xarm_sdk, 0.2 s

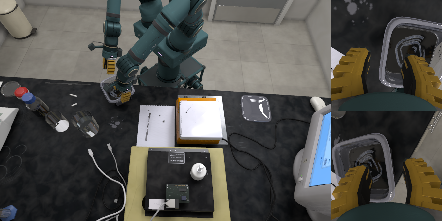R 522 91 125, 48 22 -85, -17 -93 -34, 43. L 555 249 127, 23 -18 -96, -18 -97 14, 43. Camera 764 790 970, -32 -35 -88, -76 65 1
right.set_servo_cartesian([522.5, 90.8, 125.0, -158.4, -23.9, -19.8])
right.set_gripper_position(420)
left.set_servo_cartesian([555.4, 248.6, 127.1, 171.7, -14.7, -8.6])
left.set_gripper_position(420)

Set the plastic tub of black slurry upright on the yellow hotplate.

right.set_servo_cartesian([522.9, 92.2, 122.0, -158.5, -23.9, -19.8])
right.set_gripper_position(406)
left.set_servo_cartesian([555.4, 248.6, 124.1, 171.7, -14.7, -8.6])
left.set_gripper_position(406)
